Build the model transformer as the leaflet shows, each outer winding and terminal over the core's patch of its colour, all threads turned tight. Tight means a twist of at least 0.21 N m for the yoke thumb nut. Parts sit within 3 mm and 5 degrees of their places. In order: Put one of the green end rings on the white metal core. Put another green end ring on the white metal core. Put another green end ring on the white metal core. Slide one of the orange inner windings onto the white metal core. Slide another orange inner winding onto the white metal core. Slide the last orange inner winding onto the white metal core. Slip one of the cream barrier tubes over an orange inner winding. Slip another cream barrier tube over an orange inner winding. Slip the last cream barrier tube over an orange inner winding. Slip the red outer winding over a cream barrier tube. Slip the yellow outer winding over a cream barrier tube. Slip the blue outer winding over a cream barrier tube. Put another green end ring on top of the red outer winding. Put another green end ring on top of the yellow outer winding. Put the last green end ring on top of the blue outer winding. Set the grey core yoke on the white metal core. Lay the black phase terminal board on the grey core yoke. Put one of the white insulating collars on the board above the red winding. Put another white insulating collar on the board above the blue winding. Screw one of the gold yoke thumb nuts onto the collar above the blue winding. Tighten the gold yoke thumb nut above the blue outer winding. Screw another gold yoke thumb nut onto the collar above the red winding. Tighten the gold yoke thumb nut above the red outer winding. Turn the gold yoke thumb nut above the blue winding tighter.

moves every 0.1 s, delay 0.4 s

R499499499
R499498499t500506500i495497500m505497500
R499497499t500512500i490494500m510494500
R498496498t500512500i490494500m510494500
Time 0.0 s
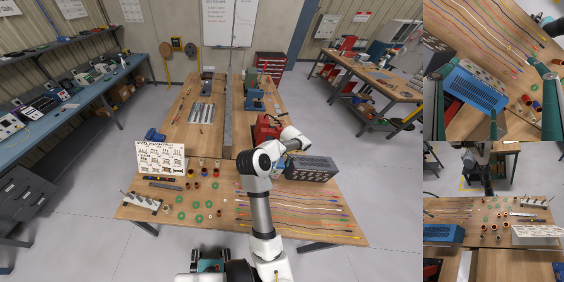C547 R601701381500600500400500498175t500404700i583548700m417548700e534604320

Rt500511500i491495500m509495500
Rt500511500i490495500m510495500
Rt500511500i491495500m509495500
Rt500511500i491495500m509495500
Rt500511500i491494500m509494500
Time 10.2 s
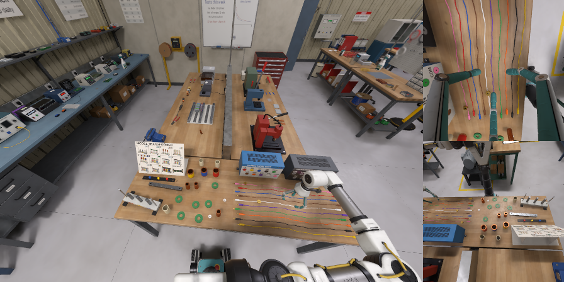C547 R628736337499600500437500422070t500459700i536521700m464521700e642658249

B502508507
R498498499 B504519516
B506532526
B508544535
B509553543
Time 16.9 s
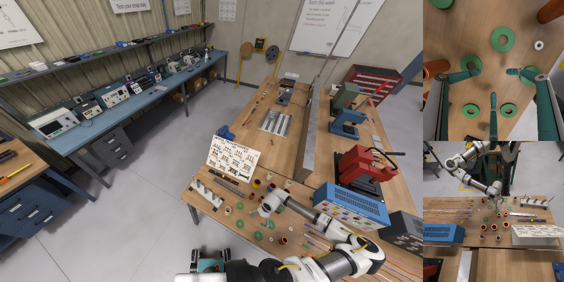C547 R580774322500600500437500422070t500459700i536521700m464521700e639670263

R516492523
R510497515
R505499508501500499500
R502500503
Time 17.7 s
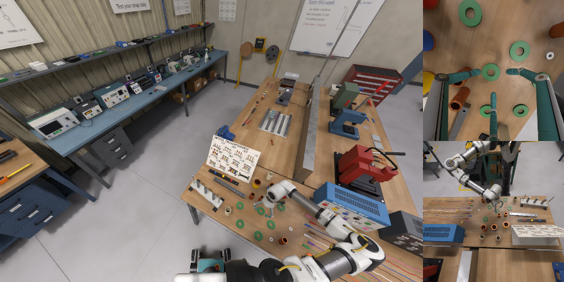C547 R589769333500600500438500422070t500459700i536521700m464521700e639669264

R499499500e500496501
R500501501
R502504503
R503508503
R503511502
R501513502
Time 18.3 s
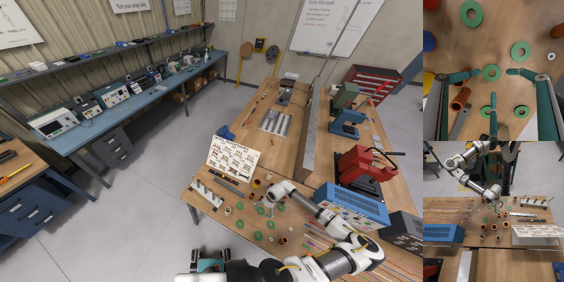C547 R589769334500600500437500422070t500459700i536521700m464521700e639669265

R500511501
R499509500
hold
R499502499500500500500
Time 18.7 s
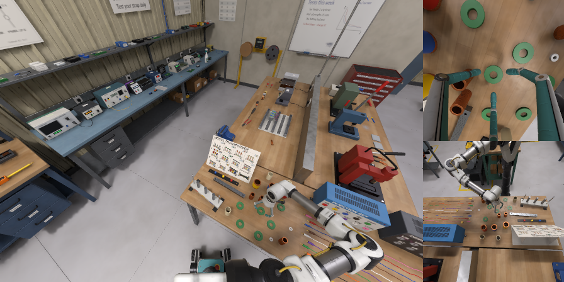C547 R590771335500600500437500422070t500459700i536521700m464521700e639669266

hold
R499499499
hold
hold
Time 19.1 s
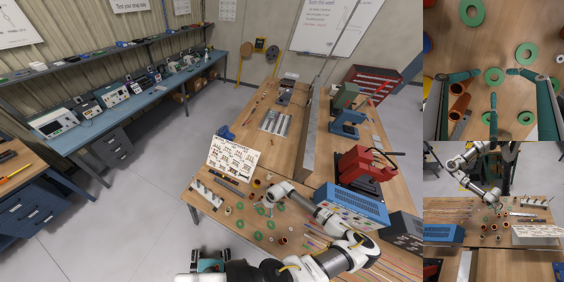C547 R591775335500600500437500422070t500459700i536521700m464521700e638671267

R499499499
R499501499
R499504499
R498505499
R498506499
R499506499
R499506499
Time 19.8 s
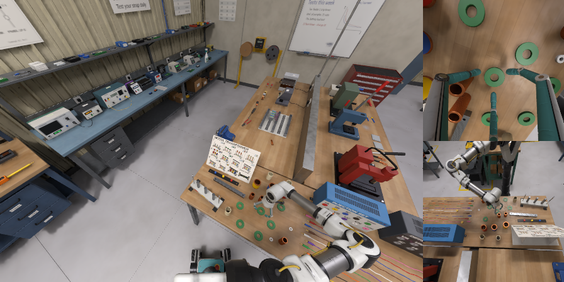C547 R591775335500600500437500422070t500459700i536521700m464521700e638671267

R499506499
R499506499
R499506499
R499506499
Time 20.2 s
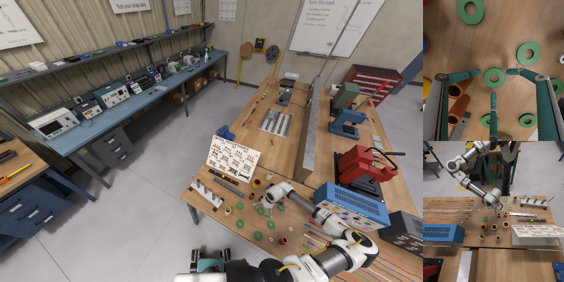C547 R590778335500600500437500422070t500459700i536521700m464521700e638672268

R499506499
R499506499
R499499499
R499498499
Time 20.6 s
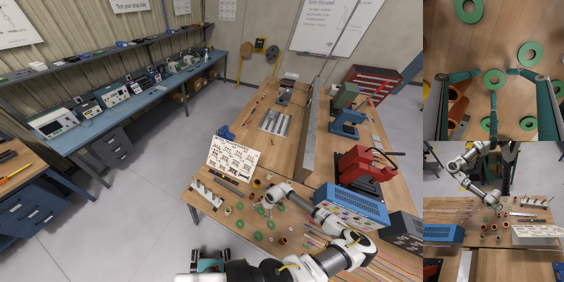C547 R591780335500600500437500422070t500459700i536521700m464521700e638672268

hold
hold
hold
hold
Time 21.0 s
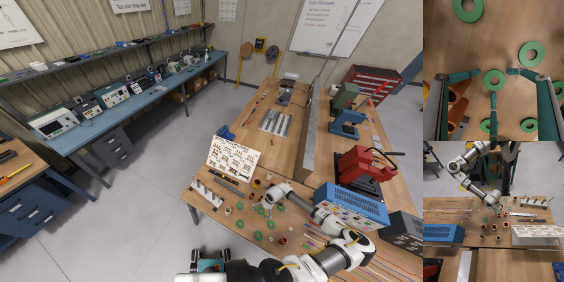C547 R591781336500600500437500422070t500459700i536521699m465521699e638673269

R498499499
R498500499t500503500i497499500m503498500
Rt500509500i492496500m507496500
Rt500502500i498499500m502499500
Rt500506499i492495499m508495499
Rt500508498i490494498m511494498
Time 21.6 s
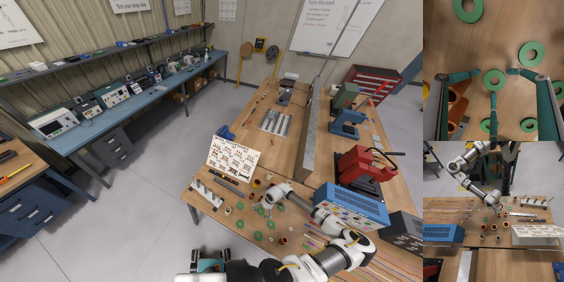C547 R591780335500600500437500422070t500459700i536521700m464521700e638673268

Ri490494498
Rt500506499i491495498m509495498
hold
hold
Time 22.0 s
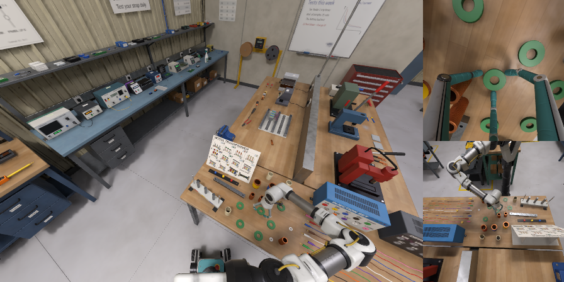C547 R590781335500600500437500422059t500464700i532518699m469518700e638673268

hold
R499496499
R499492499
R497481500
R493470501
R485459504
R475454508
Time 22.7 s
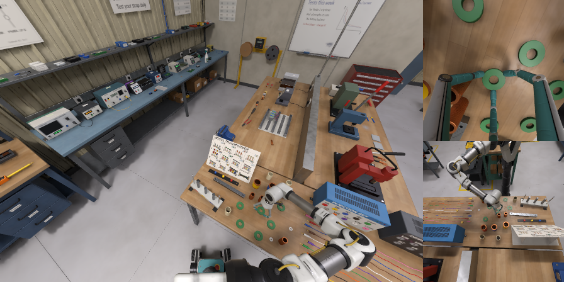C547 R590781335500600500437500422052t500468699i529516699m472516699e638673268

R461455513
R449460518
R439467522
R434472524e475510553
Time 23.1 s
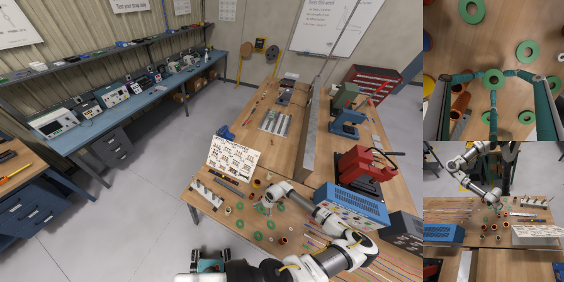C547 R589773336500600500437500422052t500468699i529516699m472516699e638671268

R432476524
R430478525500501500500
R430480525
R429481525
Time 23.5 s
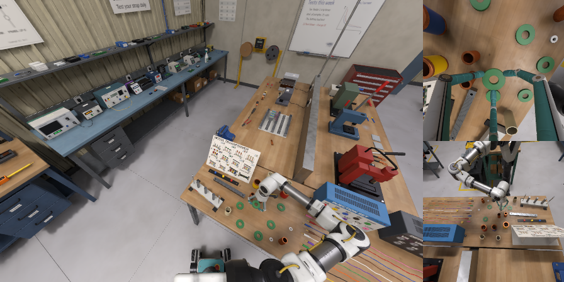C547 R575761341500600500437500422052t500468699i529516699m472516699e634673277

R429481525
R429481524
R429481525
R430481525
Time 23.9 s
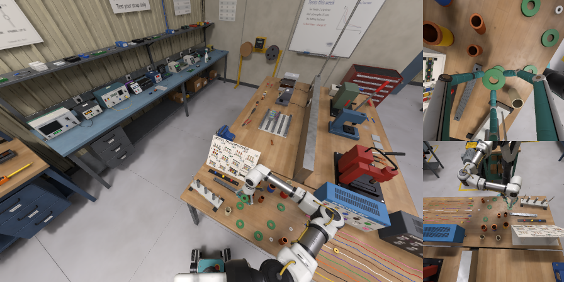C547 R554754349500600500437500422052t500468699i529516699m472516699e624676295

R429482525e443496542
R429483525
R429486524
R429488525i491496498m509496498
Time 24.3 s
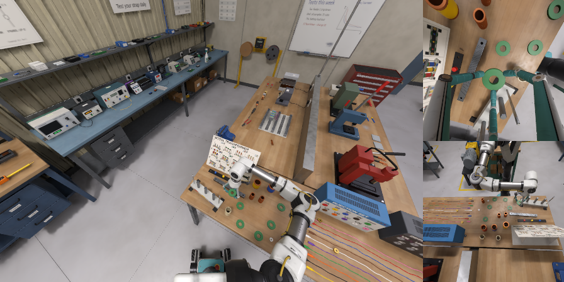C547 R530748358500600500437500423052t500468699i529516699m472516699e604678316

R428490525
R428491525501501500500
R430494524
R434497523
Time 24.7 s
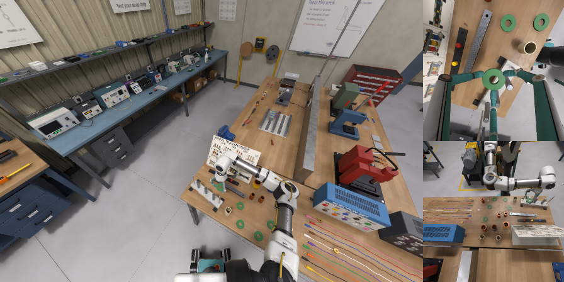C547 R511744365500600500437500423052t500468699i529516699m472516699e590677325

R444502519
R455508515
R471511509
R484511505
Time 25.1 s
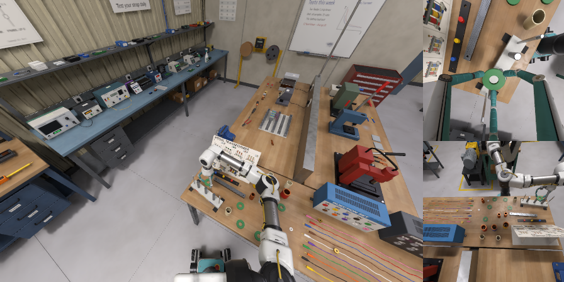C547 R490741374501600499436500423052t500468699i529516699m472516699e568675334

R493508501
hold
hold
hold
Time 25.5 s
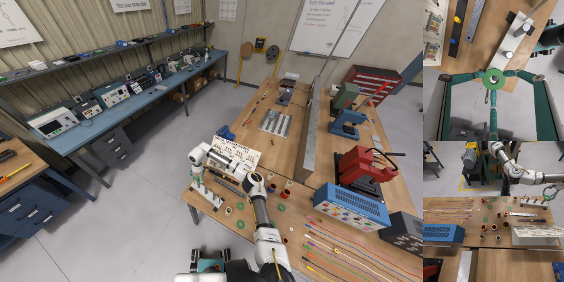C547 R475743379501600500436500423052t500468699i529516699m472516699e552674336

hold
R499500498
R499502496
R498505495
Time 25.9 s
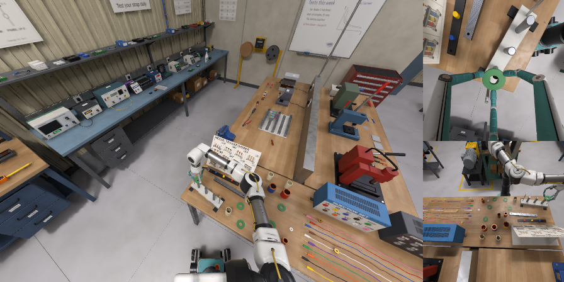C547 R473745380500600500436500423052t500468699i529516699m472516699e551675336

R498508494
R498511495
R499514496
R499519497
R499523498
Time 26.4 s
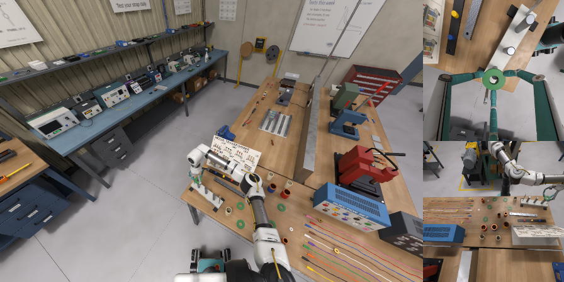C547 R473747379500600500436500423052t500468699i529516699m472516699e551676336

R499529498
R499533499
R499536499
R499536498
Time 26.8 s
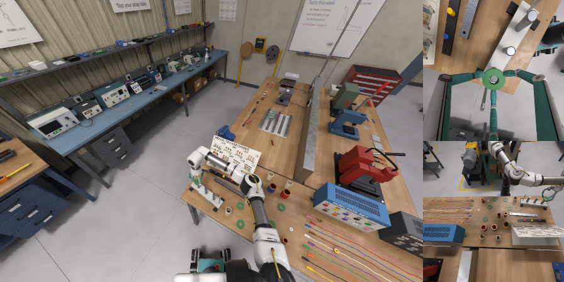C547 R473751378500600500436500423052t500468699i529516699m472516699e551678335

R499533499
R499528498
R499519499
R500512499
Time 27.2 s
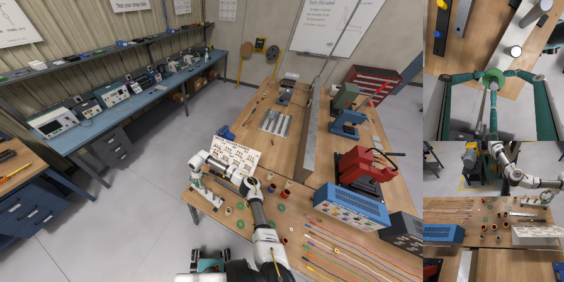C547 R473762378500600500436500423052t500468699i529517699m472516699e550683334

hold
hold
hold
R499499499
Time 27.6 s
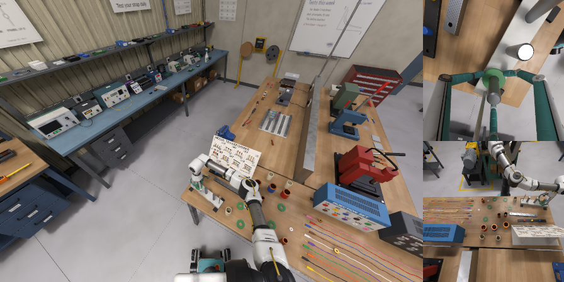C547 R473771378500600500436500423052t500468699i529516699m472516699e549687333

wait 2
Rt500503499i495498499m505498499
Rt500501500i500500501m500500501
Rt500499500i501500500m499500500
Rt500498500i501501500m499501500
Rt500497500i502501499m498501499
Rt500497500i502501500m498502500
Rt500496500i503502500m497502500
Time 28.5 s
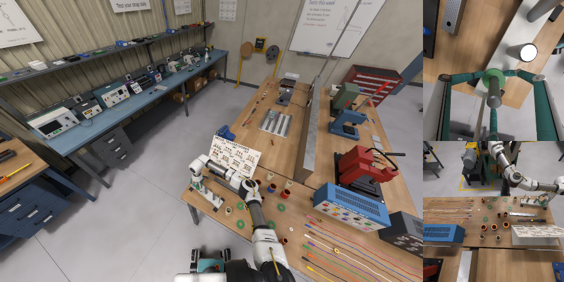C547 R473772378500600500436500423054t500468699i530517699m471517700e549688333

hold
Rm498501500
hold
R500496499t500496501i503501501m497501501
R500491498
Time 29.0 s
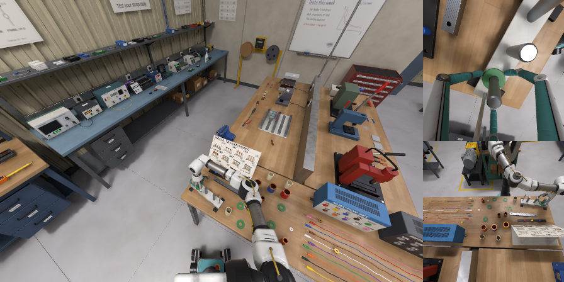C547 R473772378500600500436500423061t500463699i533519699m468519699e549688333

R502480497i502501500m498501500
R505467494
R510456490
R516449484
R524451477
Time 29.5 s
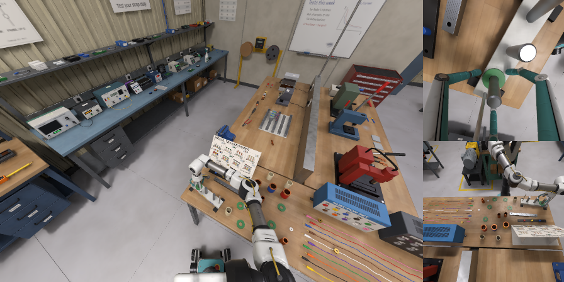C547 R473771378500600500436500423068t500459700i535520700m465520700e549688333

R533461470
R541474463
R548486458
R552494454499499500500
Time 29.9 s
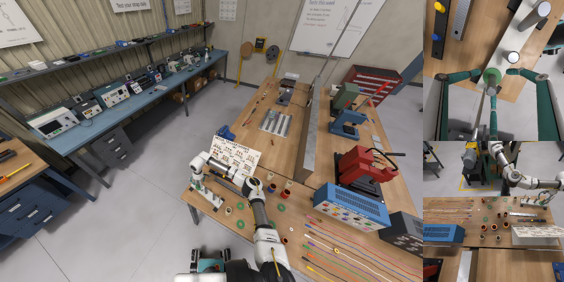C547 R477757375500600501436500423070t500459700i536520699m464521699e558681334

R555499452
R555502451
R555505452
R554509452
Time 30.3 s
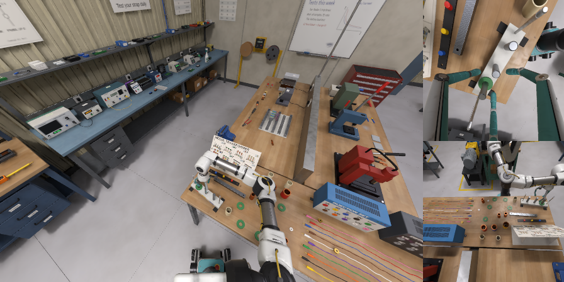C547 R490749364500600501436501423070t500459700i536520699m464521699e575680331

R553513452
R553515453
R552517453
R552519454
